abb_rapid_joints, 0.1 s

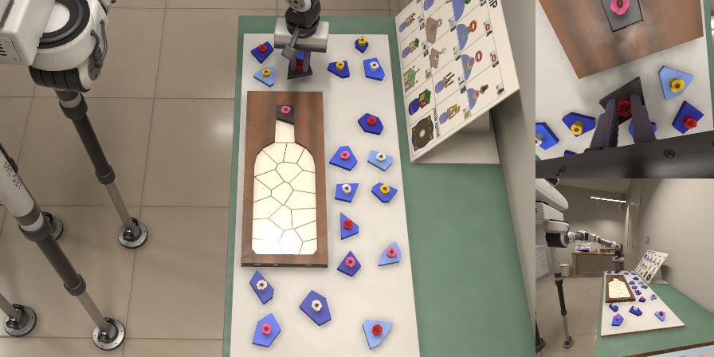R joints -85 99 103 110 86 75 68, 636 252 74, -1 0 -100, -100 0 1, 16. Torso joints 619. Base. Camera 680 -727 1246, -6 50 -86, 99 11 0
MoveAbsJ [-85.5,98.9,102.8,109.7,85.7,75.4,67.5], vmax, fine, tool0;
g_MoveTo 16.3;
Set_torso [619.1];
Set_base [0.0,0.0,0.0];

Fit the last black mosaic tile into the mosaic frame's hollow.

MoveAbsJ [-84.7,99.4,101.8,113.1,85.9,76.0,79.8], vmax, fine, tool0;
g_MoveTo 0.2;
Set_base [-0.2,0.1,0.0];
